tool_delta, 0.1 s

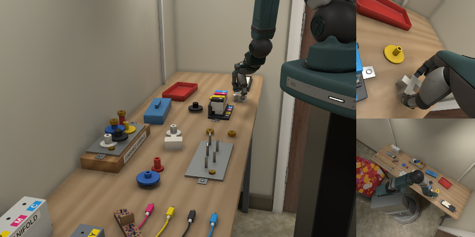R 229 468 1311, 1 100 0, -32 0 95, 27, tips 15 17 124, 15 75 125, 6 44 65. Base. Camera 499, -1 40 92, 100 3 0

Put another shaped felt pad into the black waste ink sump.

R501500500499489485485t500507499i501493499m500500498 B500500500
